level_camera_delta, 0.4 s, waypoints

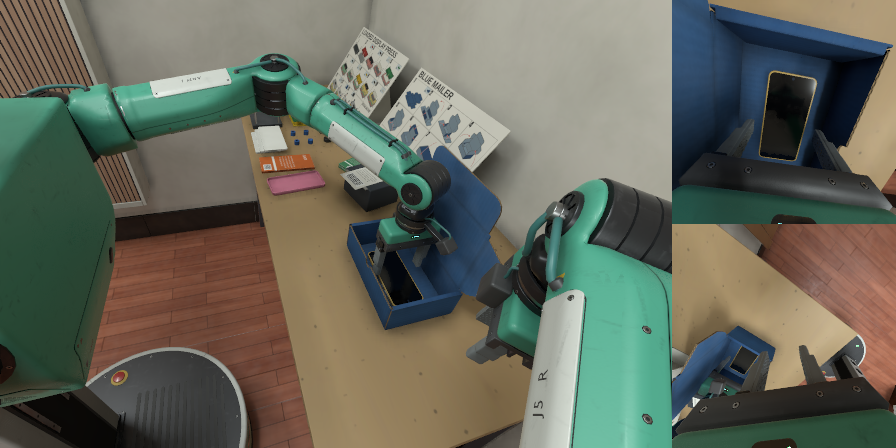R 214 358 201, -4 99 16, -47 12 -87, 44. L 178 526 453, 0 100 -1, -95 -1 -30, 86. Base. Camera 573, 6 68 73, 100 -8 0

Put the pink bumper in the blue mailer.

R499499499500500500500 L475425533500481500513 B500500500
